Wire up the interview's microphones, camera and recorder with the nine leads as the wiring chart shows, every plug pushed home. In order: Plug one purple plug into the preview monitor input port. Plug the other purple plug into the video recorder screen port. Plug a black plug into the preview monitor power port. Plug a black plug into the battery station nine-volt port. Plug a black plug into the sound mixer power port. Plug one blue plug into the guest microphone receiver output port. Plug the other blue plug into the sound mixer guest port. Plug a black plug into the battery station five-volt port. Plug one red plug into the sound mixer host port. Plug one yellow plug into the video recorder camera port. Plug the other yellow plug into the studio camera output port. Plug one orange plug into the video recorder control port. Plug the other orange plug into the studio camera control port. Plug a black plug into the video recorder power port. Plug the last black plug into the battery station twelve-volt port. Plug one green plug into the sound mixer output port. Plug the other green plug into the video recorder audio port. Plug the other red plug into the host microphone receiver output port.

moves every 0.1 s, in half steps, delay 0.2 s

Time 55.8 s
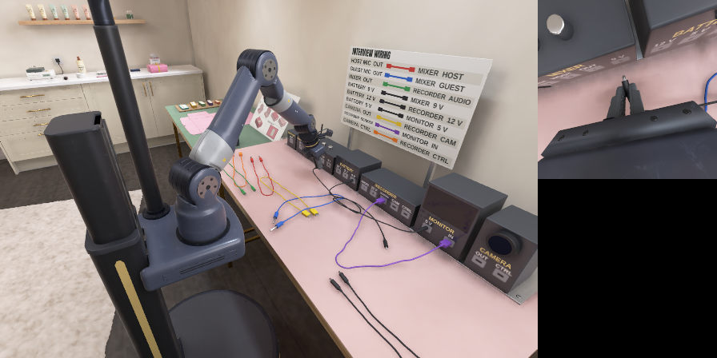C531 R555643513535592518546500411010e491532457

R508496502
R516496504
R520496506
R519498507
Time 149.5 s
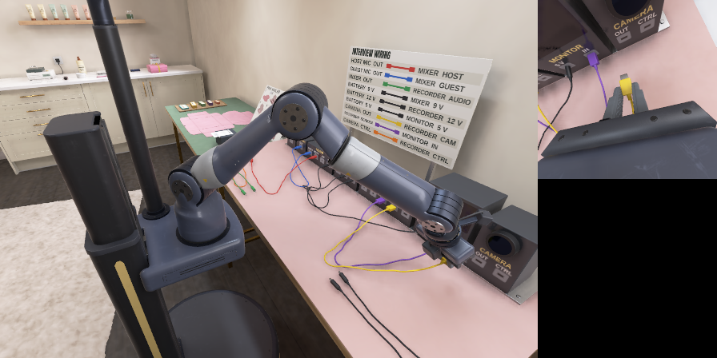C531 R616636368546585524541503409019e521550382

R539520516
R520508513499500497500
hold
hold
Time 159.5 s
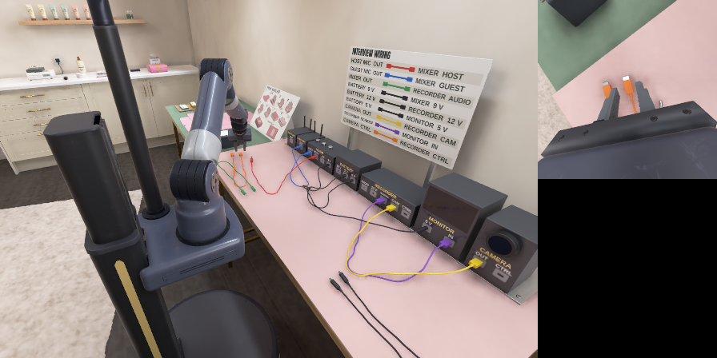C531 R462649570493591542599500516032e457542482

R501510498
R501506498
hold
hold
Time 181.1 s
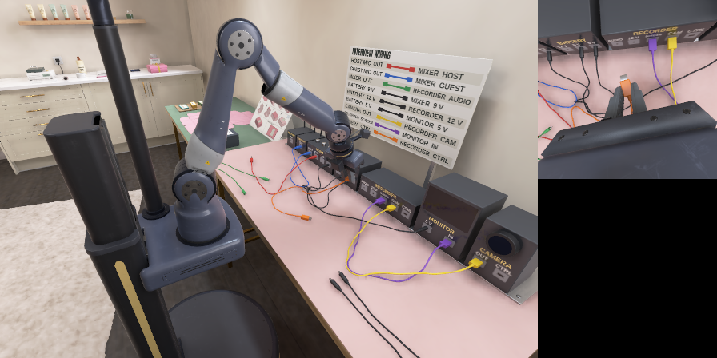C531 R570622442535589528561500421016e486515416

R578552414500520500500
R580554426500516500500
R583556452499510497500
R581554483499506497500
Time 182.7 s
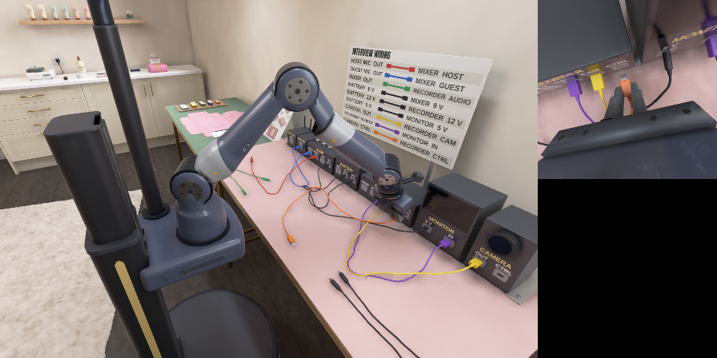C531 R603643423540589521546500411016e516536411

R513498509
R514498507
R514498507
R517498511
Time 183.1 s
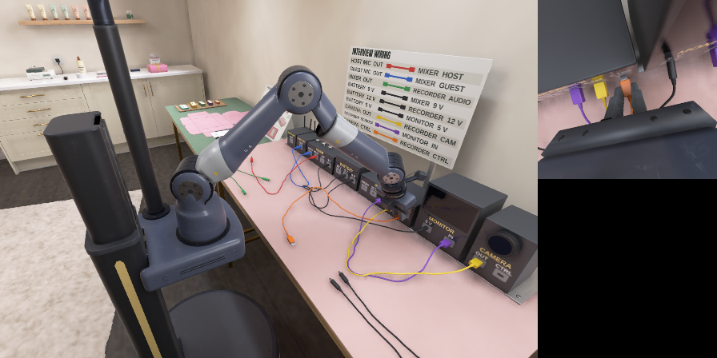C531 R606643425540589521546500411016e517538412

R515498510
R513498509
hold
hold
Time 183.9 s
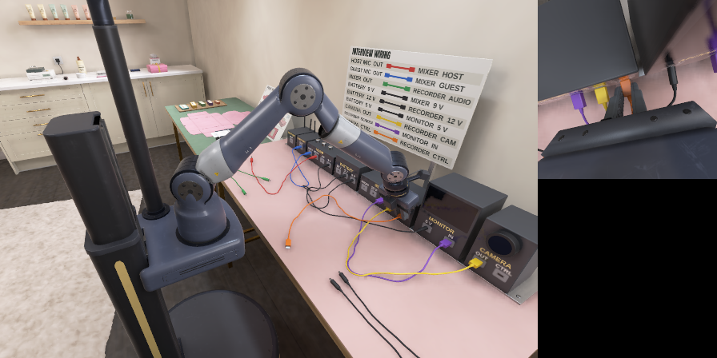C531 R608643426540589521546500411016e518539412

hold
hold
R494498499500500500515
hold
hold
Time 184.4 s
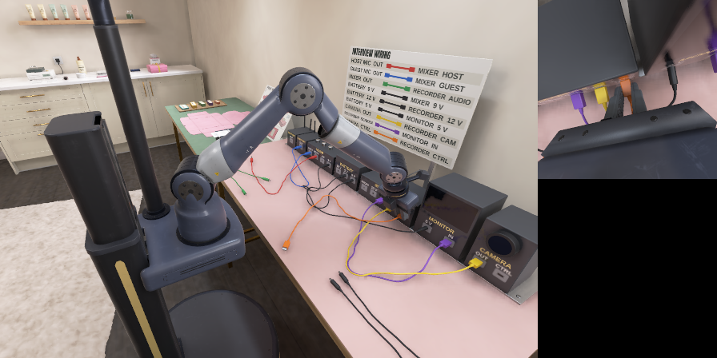C531 R608643426541589521546500411019e518538412

hold
R496492498
R491484495
R482472491
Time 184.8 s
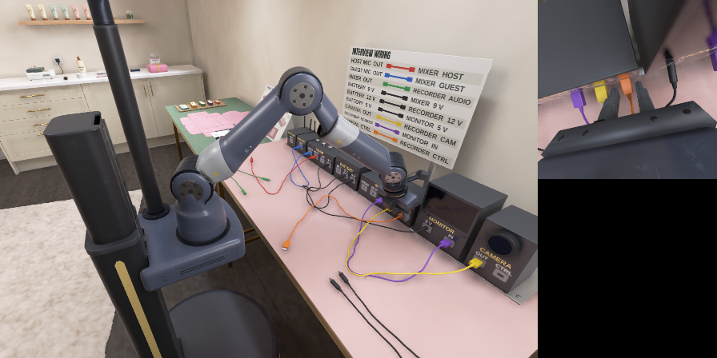C531 R607643425540589521546500411031e517538412

R472458485
R457448478
R444440469
R437442465
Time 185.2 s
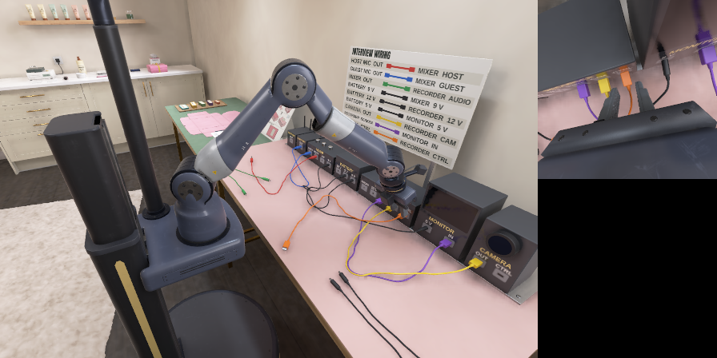C531 R601634423541589521546500411031e510531411

R436450467
R445464472
R459476479
R474484485
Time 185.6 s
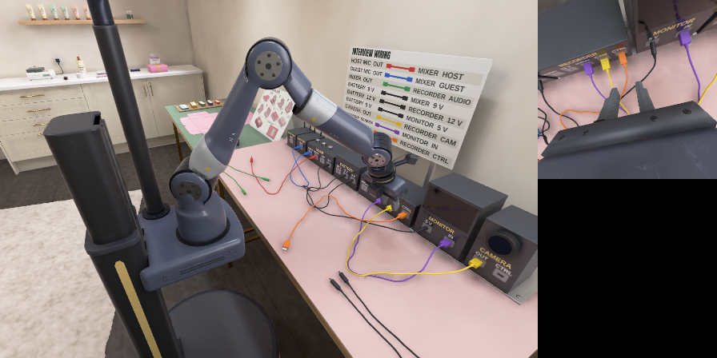C531 R588624416541589521546500411031e498521408

hold
hold
hold
R497500501
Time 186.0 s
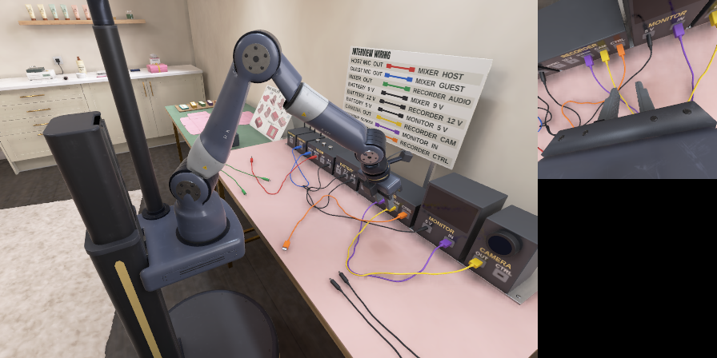C531 R585622414541589521546500411031e495519407

B500499500
B500490500
B500476500
B501464500
B501461500
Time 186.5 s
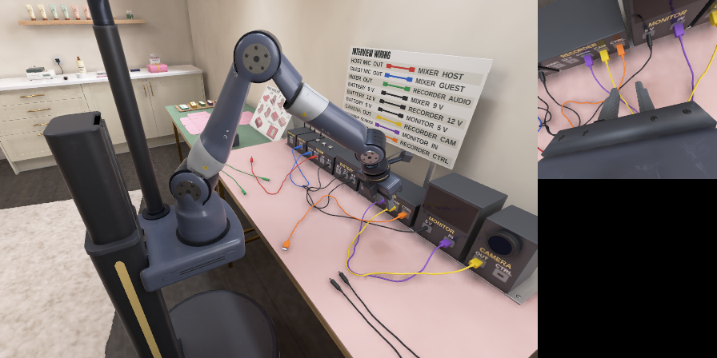C531 R586622412541589520546499411031e497519403

B500468500
B500483500
hold
hold
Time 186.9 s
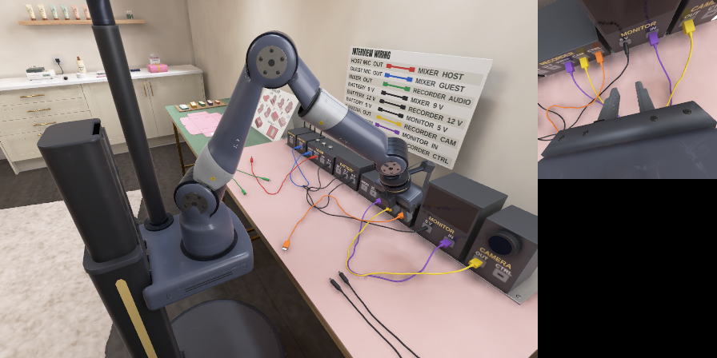C531 R593622398540589521546500411031e503519391

hold
hold
hold
hold
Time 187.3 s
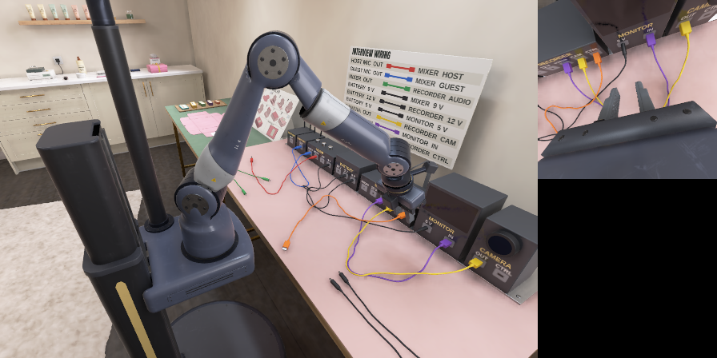C531 R593622399540589521546500411031e503519392

R477504502498506504504
R456510502496516507500
R447512502496530512500
R445512501495544515497
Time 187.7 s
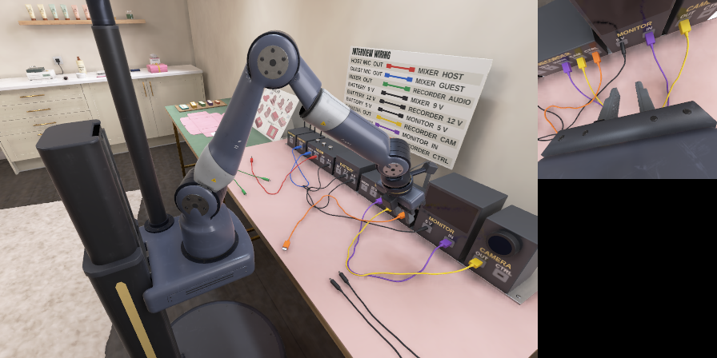C531 R590623399539590518543500410035e500517392

R443514502495552518500
R443514502497556519500
R441516501502560519500
R440514503503560517500
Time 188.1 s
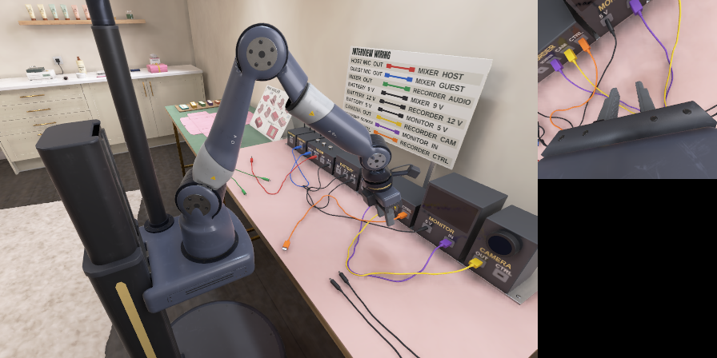C531 R578626399532595503511500401032e495515396

R441514506503560517500
R441514506503560515500
R442512504504560509500
R439512505504562506500
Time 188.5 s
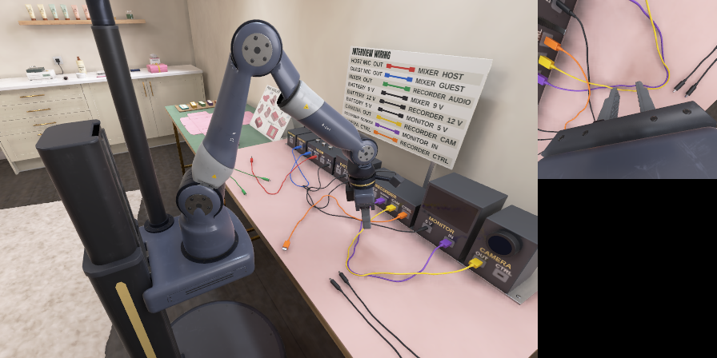C531 R565629400519598493467500406032e493514399

R441514506501562503500
R442514504498562499500
R442512504496560495500
R442512504492560494500
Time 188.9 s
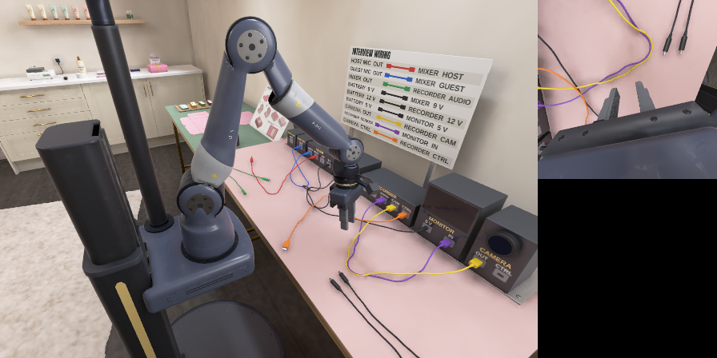C531 R553633401512598487428499431032e489512401

R443512502488560494500
R443512502483560494500
R443512502479560496500
R444512500479558498500
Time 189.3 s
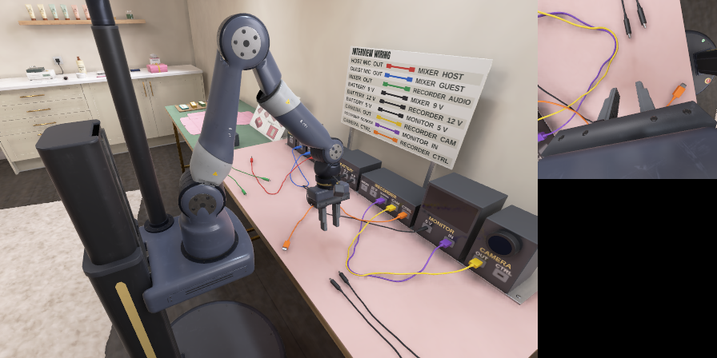C531 R540635402508596475405500469032e486512404

R442512500478558500500
R441512501479556503500
R437510504480552503500
R435512505482544504500
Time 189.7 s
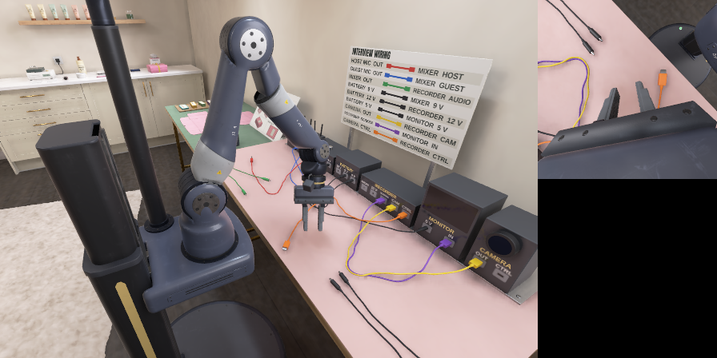C531 R528638402495591458401500512032e490514410

R439512505488528505500
R455510504494510504500
R473504500
R491502500
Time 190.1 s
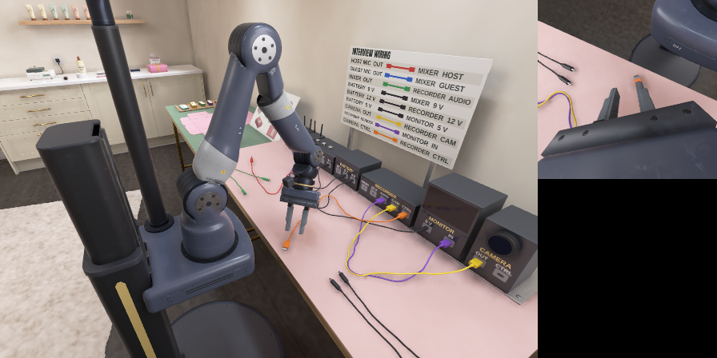C531 R515640404480585451408500538032e492516415

hold
hold
R497518501502498501500
R494538504500494500500
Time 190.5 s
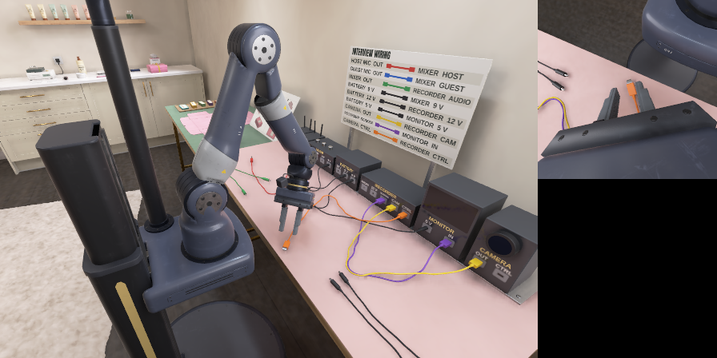C531 R513641404480585451408500538032e492516415

R496546503500494500500
R497544501500496500500
R500532500
R500520500
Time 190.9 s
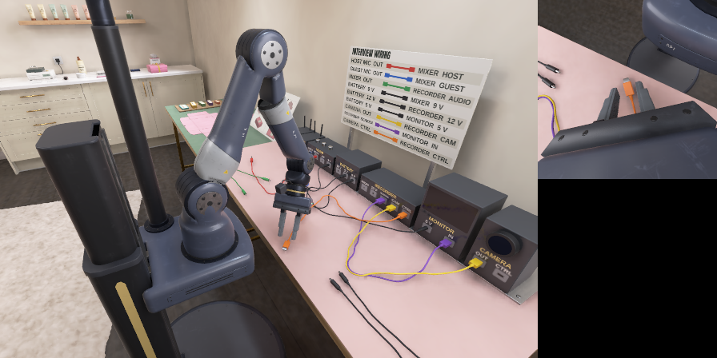C531 R512649405481585450406500535032e499521420

R500512500
R498508499
hold
hold
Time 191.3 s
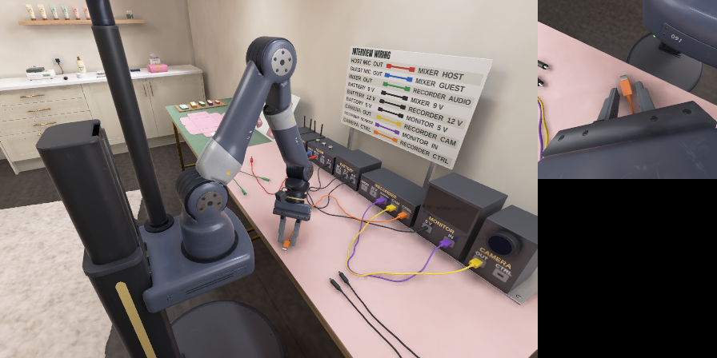C531 R512653405481585450406500535032e502523422

R499502497500500500468
hold
hold
hold
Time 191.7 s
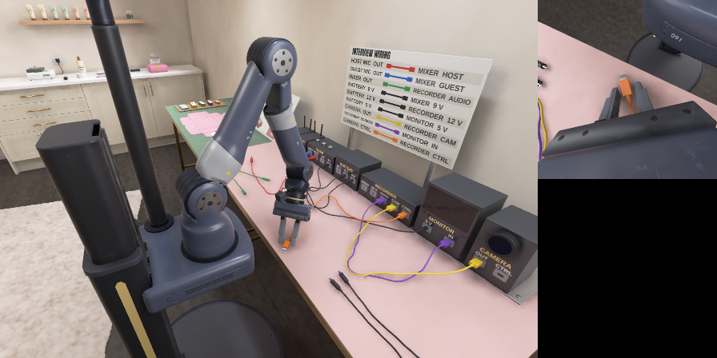C531 R512653405481584450406500535020e502523422

hold
R501502498
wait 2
R502480496
R507456495503498499500
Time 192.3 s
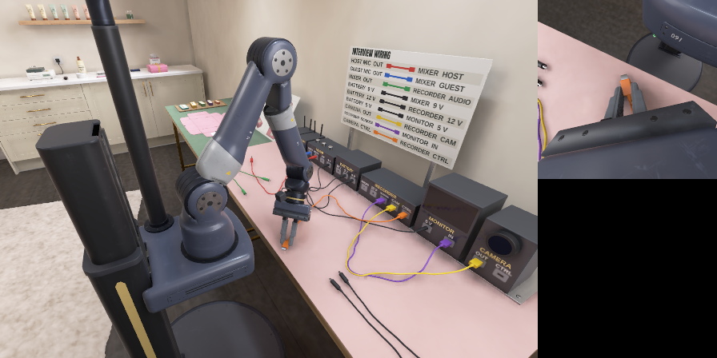C531 R512653405481584450406500535016e502523422

R522432489505492498500
R544422480511480497500
R568438467515464497500
R585462460518450496500
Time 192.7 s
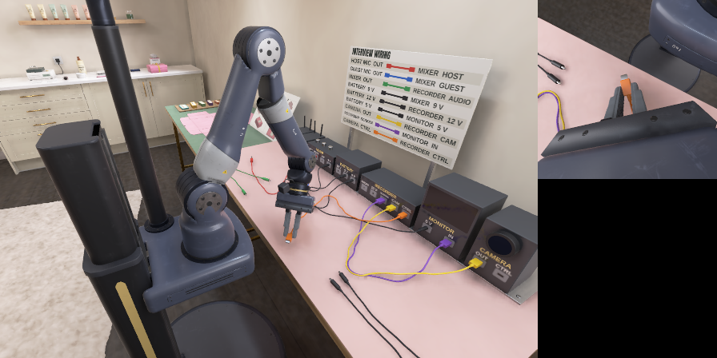C531 R517640403486587453404500528016e490514412

R595480459520442497500
R592490460521442499500
R593496458520440501500
R592500457519440503500
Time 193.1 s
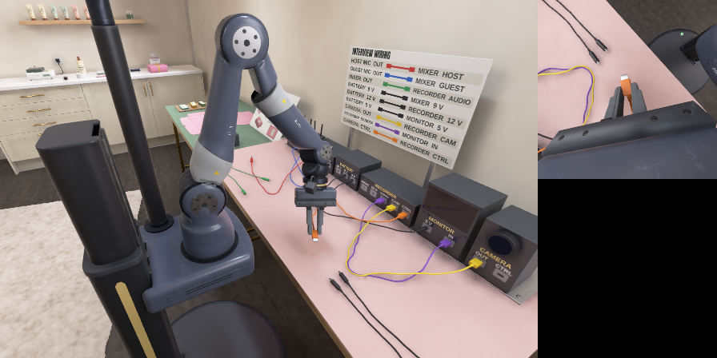C531 R536635394504594465401499488016e486512403

R593502455516438504500
R593502453512438504500
R593502455507438504500
R595500454504436505500
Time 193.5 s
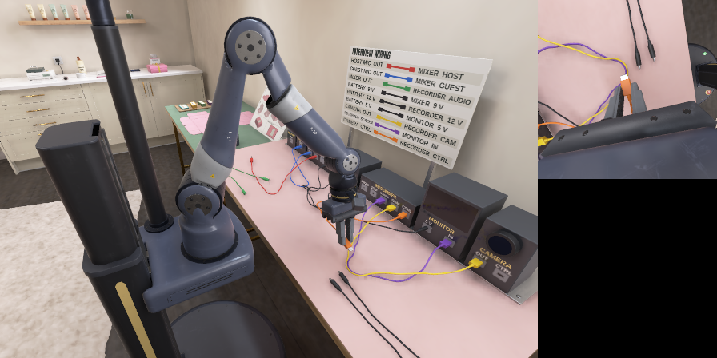C531 R556635384513597481416500446016e493514395

R594500452500436500500
R594500452498438495500
R593500453496438491500
R593500453493438487500
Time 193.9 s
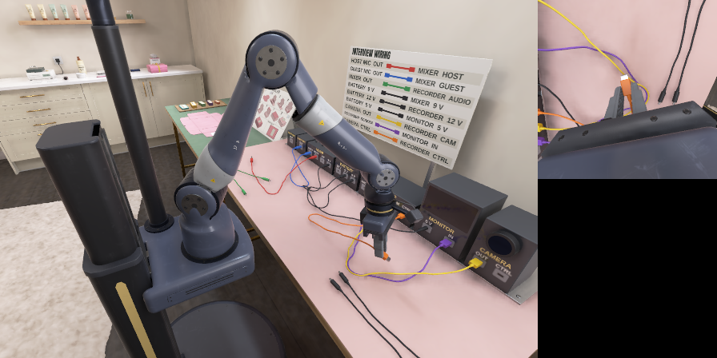C531 R577635374519598490450501414016e505520389

R591498454493440483500
R590498456497440480500
R591498459500440478500
R592500461501440476500
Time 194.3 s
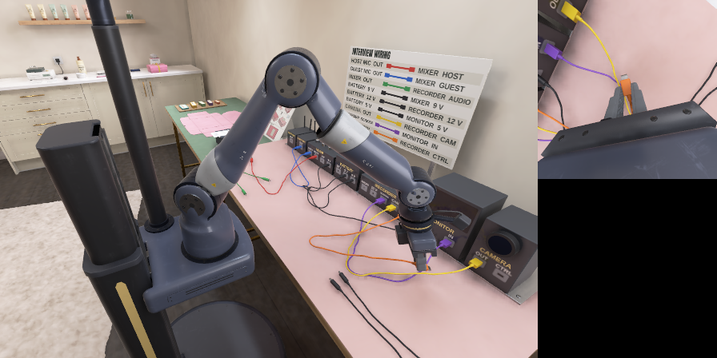C531 R597635364532595498493500400016e513528381

R595504468503442477500
R597510478504446479500
R598522492505458482500
R590528508505474487500
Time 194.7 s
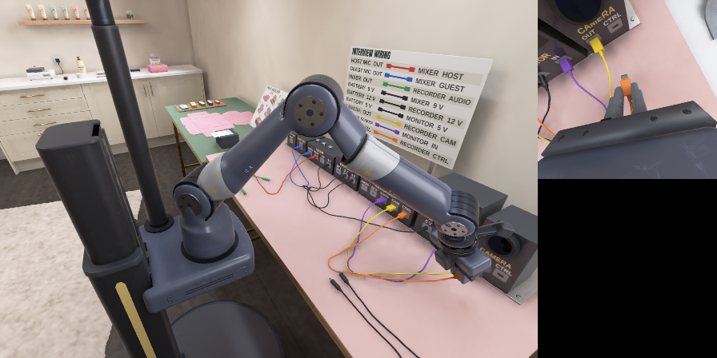C531 R618636357544588517535500406016e524541371

R570528518504488493500
R543522517
R519512512
hold
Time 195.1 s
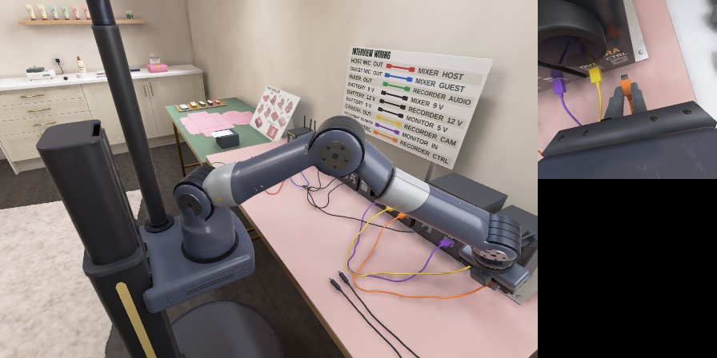C531 R633642359546585524546500411016e534557369

R499496502
hold
R499498502
R504498506
R509498509
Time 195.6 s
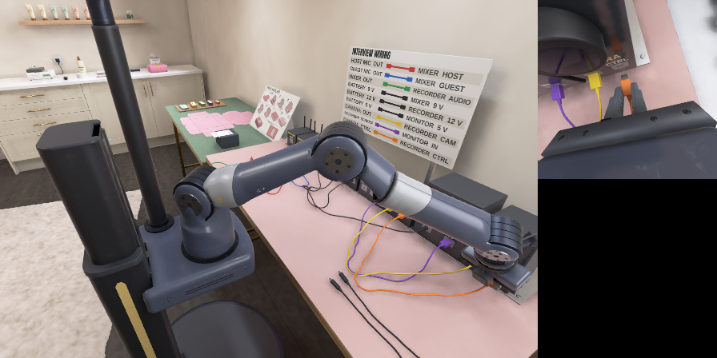C531 R634643359546585524546500411016e534558369

R511498510
R512498508
R513498509
R513498509
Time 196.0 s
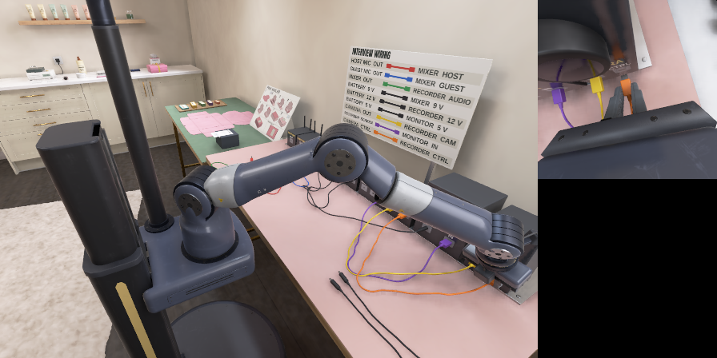C531 R636643361546585524546500411016e536560370

R513498509
R515498510
R515500510
R515500510
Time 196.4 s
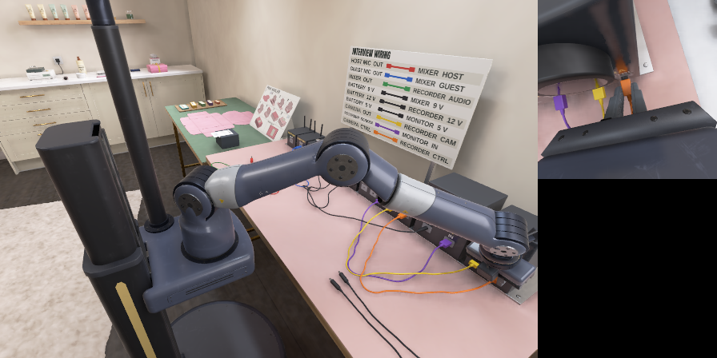C531 R639642362546586524546500411016e537563371

hold
hold
R501498503
R495498497
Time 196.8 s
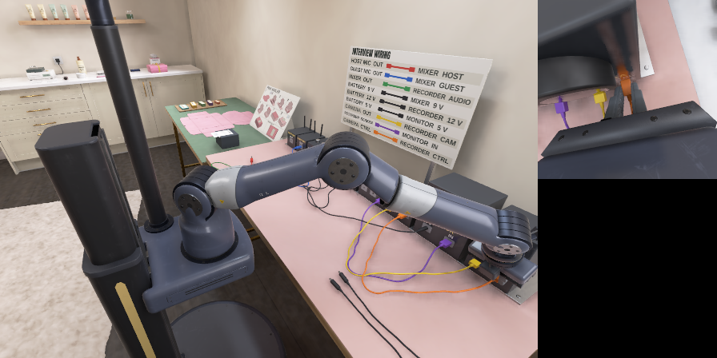C531 R640642363545586524546500411016e538564371

hold
R494496499
hold
hold
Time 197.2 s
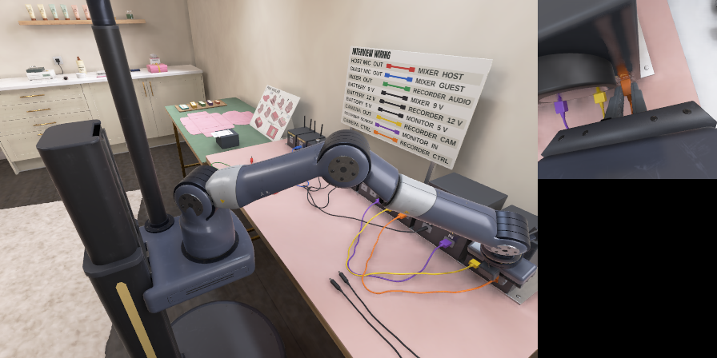C531 R640642363546585524546500411016e537562371

R497496501
hold
hold
hold
R497498501
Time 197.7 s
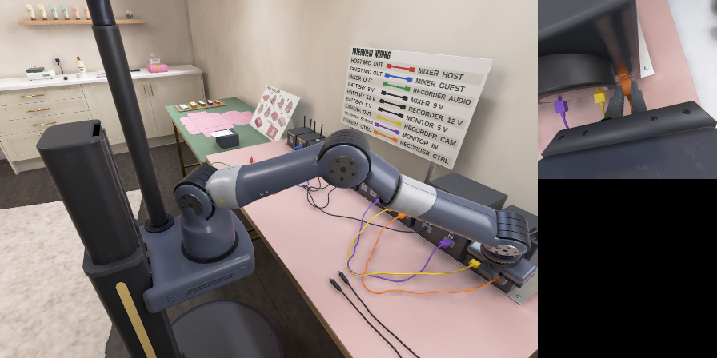C531 R640642363546585524546500411016e537563371

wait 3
R497498501500500500515
R497498501500500500513
hold
hold
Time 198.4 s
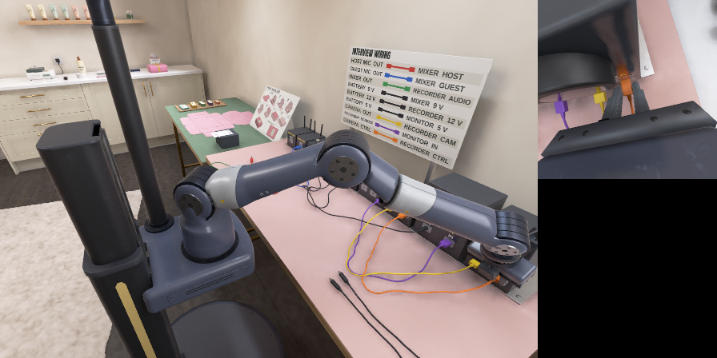C531 R640643363546585524546500411030e537563371

R496494498
R489484495
R479470492
R464454491
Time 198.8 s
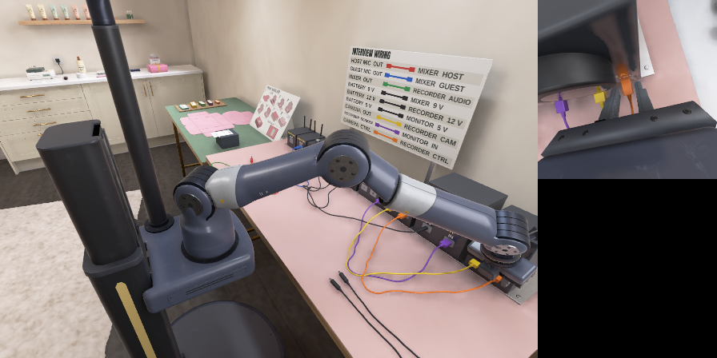C531 R639641362546585524546500411029e536561371

R448446492500496500500
R421454500497478501500
R399470509496462503500
R391484516498448504500
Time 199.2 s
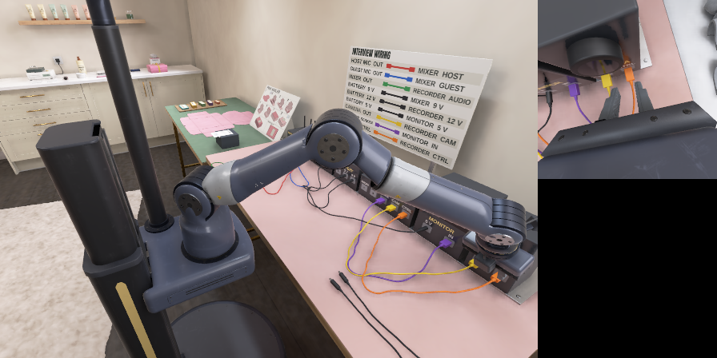C531 R628632361545585526552500414029e529548371

R392496519498442504500
R392502519495440504500
R389504520495438504500
R389506520495438504500
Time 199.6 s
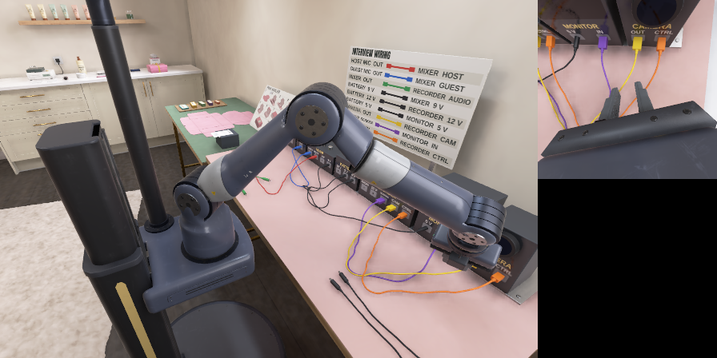C531 R604630365529587539581499442029e520537369

R390506518496438503500
R389508515495438502500
R389512515495438502500
R392518514495436502500
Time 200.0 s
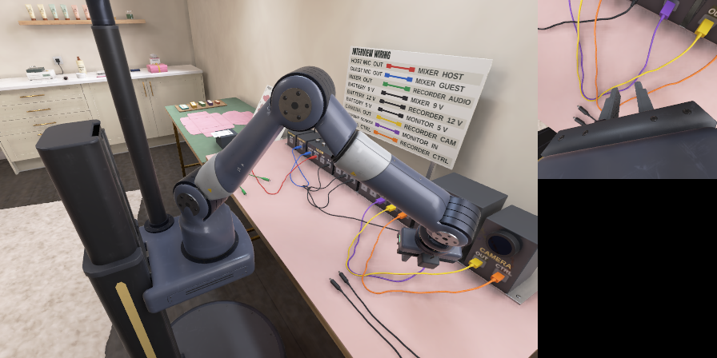C531 R581632369509589545599499483029e513531370

R394526513495438502500
R404534512495448502500
R414536510497460501500
R436530508499478502500
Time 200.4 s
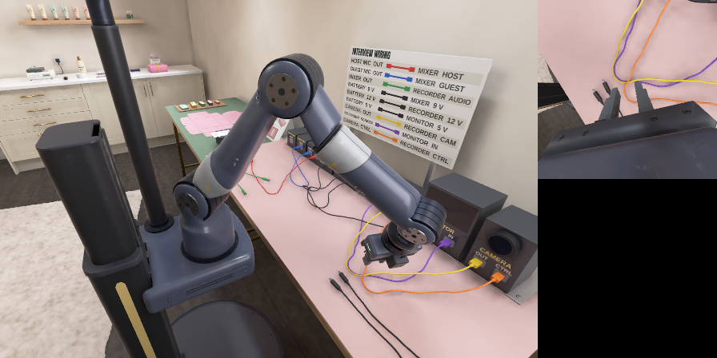C531 R559637372489591541596500527029e509526372

R457522505
R479512503
R493504501500500500500
hold
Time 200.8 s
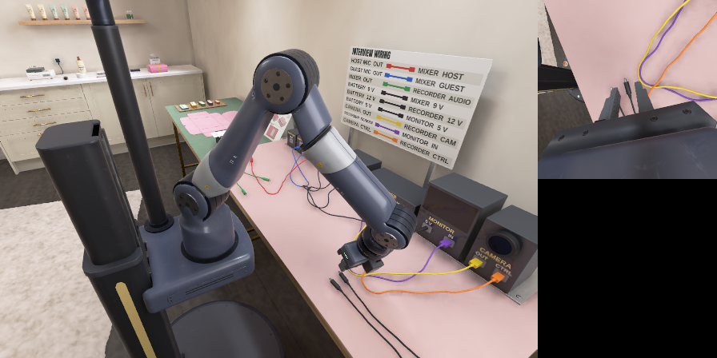C531 R549642373484590540593500536029e508525372

hold
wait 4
R498518499
R498536499
R498542499
